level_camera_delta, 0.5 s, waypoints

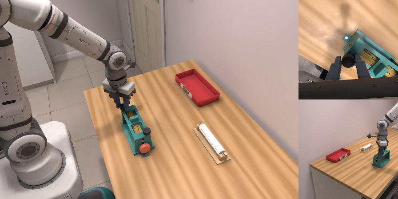R -145 643 670, 0 100 0, 89 0 -47, 29. Base. Camera 750, -4 68 74, 100 7 0

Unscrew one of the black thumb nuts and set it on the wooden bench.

R500500500500477500471 B500500500
